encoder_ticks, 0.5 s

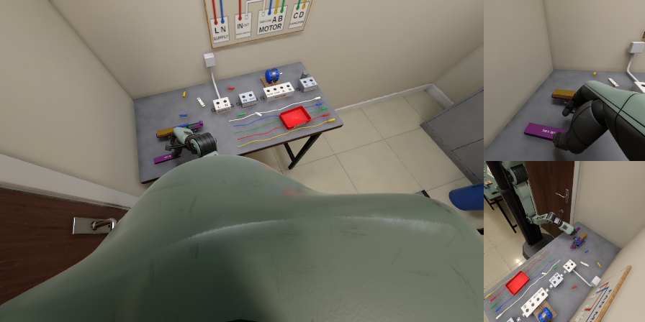R joints -7 -5 132 24 -81 28, 497 192 863, 0 62 -79, 100 -1 -2, 24, tips 19 26 148, 20 86 150, 8 52 89, -13 48 80. Torso joints 557. Base. Camera 86 -16 1512, 38 -11 -92, -27 -96 0
1967,1987,3545,2325,1122,2363,24,19,26,148,20,86,150,8,52,89,-13,48,80,557,0,0,2048

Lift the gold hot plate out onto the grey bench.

1985,2144,3427,2338,1084,2359,23,19,26,148,20,85,150,8,52,89,-13,48,80,557,0,0,2048
